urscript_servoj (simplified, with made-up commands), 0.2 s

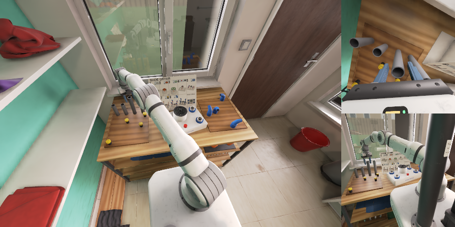R joints -25 66 38 0 75 0, 741 316 177, 0 0 -100, 42 -91 0, 52. Torso joints 521. Base. Head -12 49. Camera 1 135 790, 65 -13 -75, -20 -98 0
servoj([-0.4345, 1.1593, 0.6638, 0.0026, 1.3152, -0.0005])
rq_move(133)
set_torso([0.521])
set_base([0.000, 0.000, 0.0000])
set_head([-0.2012, 0.8518])

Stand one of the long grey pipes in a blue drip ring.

servoj([-0.4345, 1.1642, 0.6689, 0.0026, 1.3036, -0.0007])
